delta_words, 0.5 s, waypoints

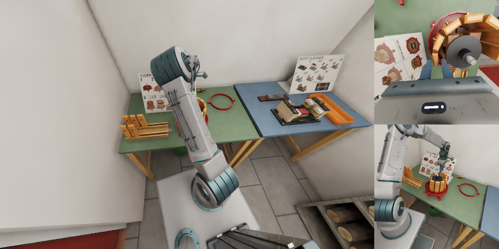R 18 552 662, 0 100 0, 12 0 -99, 25. Base. Camera 762, 0 80 60, 100 0 0

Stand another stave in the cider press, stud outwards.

R left 113 up 8 near 41 ccw 1 open 7 B500500500
